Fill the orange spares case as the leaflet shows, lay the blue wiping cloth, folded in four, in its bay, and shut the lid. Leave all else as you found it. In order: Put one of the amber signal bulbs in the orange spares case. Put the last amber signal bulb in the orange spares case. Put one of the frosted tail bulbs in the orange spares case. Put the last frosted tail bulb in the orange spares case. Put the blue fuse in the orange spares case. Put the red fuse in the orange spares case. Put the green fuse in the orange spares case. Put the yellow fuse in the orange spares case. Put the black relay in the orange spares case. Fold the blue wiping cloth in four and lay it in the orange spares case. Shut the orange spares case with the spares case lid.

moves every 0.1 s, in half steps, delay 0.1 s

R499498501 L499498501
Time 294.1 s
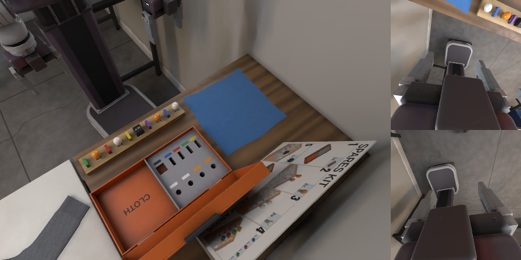C561 R391633364500600500430500429094e380509379 L475621402500600500428500430094e449510441

B503501499
B510503495
L501500501 B520506491
B530510486
B538513482
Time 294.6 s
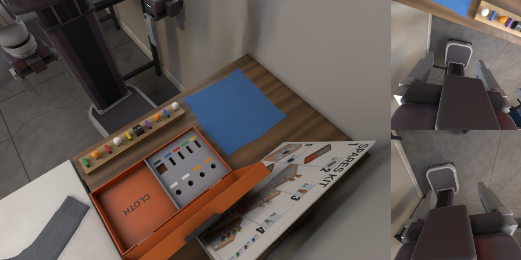C561 R393633361500600500428500430094e383509377 L478620398500600500427500431094e453511437

B546515478
R504500501 B553516476
B558518473
B561519472
B562519471
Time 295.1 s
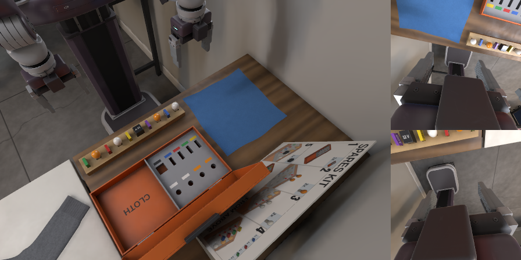C561 R410633346500600501422500437094e399509364 L497621374500600500421500438094e474511418

B562518471
B560518472
B555517475
B550516477
B543514480
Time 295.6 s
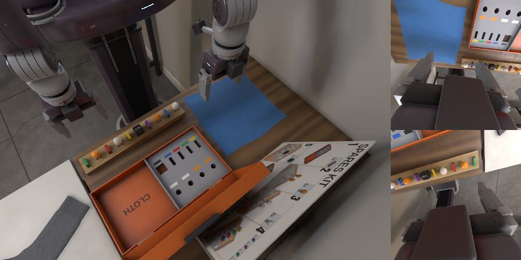C561 R426634326500600501416500445094e417509345 L516621346500600501416500446094e497510391

B535511483
B526508488
B516505493
hold
hold
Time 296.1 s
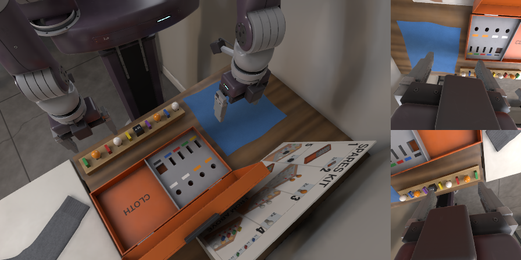C561 R433634316500600501414500449094e426508335 L524621332500600501413500451094e509510376

B500500500
R499504502 L499504502
R504520498e502522497 L504522498e503524495
R504536498e501538498 L504538498e501538498
R502544501e501546498 L502544501e500546500
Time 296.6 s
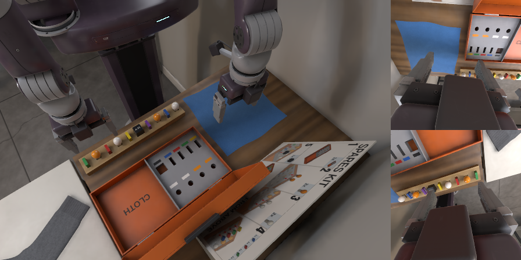C561 R433637317500600501414500449094e427511334 L524624332500600501413500451094e509512375

R498542503e501544498 L498540503e500544500
R498534503e498540503 L497534505e499540502
R499518502e499524506 L498520503e499526502
hold
hold
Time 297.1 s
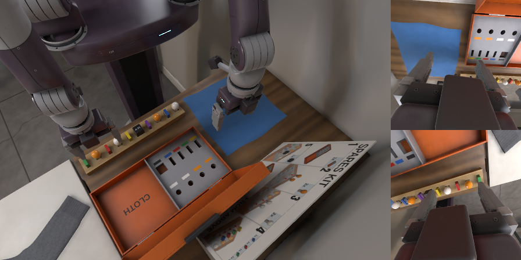C561 R433645317500600501414500449094e426521334 L524633332500600500413500451094e509522376

hold
hold
R501500505500500500460 L501498505
R514506520500498500460 L513498524
R528512538500496500460 L529498545
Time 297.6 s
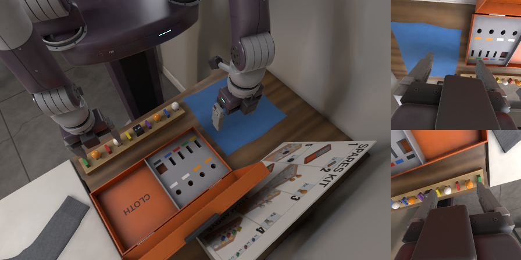C561 R433646317500600501414500449073e427521334 L524633333500600500413500451094e509522376

R546518559500494500480 L544498569
R560522571498494499500 L554498584
R564524579498492499500e565522540 L559500592e517490522
R564524579500492500500e562524552 L559500592e538484542
R564524576500494500500e558526563 L554498584e533486541
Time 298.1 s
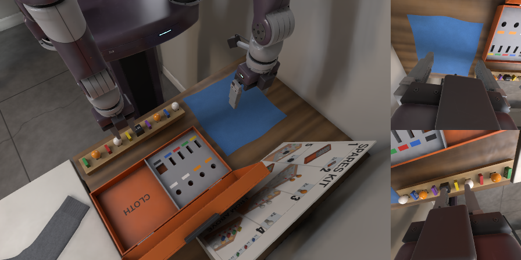C561 R447652334500600500417500444038e440525339 L537633352500600500413500451094e516518385

R565524574500492500500e549526570 L549498574e528490538
R560520567 L536498557e521494527
R553514558501494498500 L524498541e515496518
R542508542 L513498522e506498509
R529504529501496498500 Le502500501
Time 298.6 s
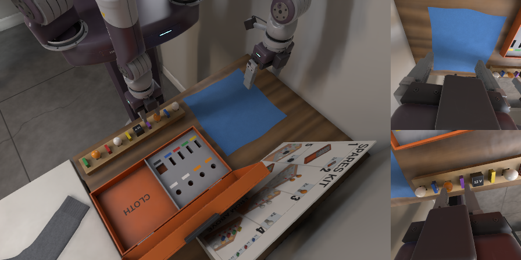C561 R463659352499600500420499440038e456532354 L548633367499600500413499450094e524515394

R517500515
hold
hold
hold
hold
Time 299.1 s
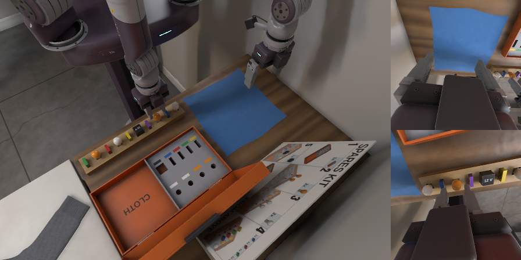C561 R466659354500600500421500439038e458533358 L548633368500600500413500451094e524515394

hold
L496498502
R497498501
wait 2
R498516499
R499532495 L497498501
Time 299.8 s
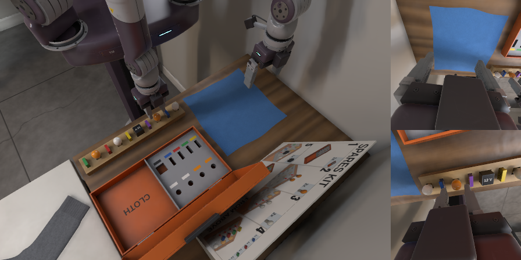C561 R466659354500600500421500439038e457533358 L548633368500600500413500451094e524515394

R498536496
R498532499
R497522501
R497512501
hold
